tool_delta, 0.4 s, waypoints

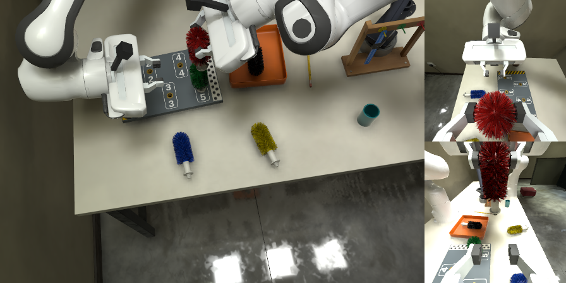R -168 741 463, 96 20 19, 19 2 -98, 36. L -63 648 483, -81 57 -13, -17 -2 98, 50. Camera 1013, -5 93 37, 100 6 0

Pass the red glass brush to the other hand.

R529500579500468501500 L500500500500500500490
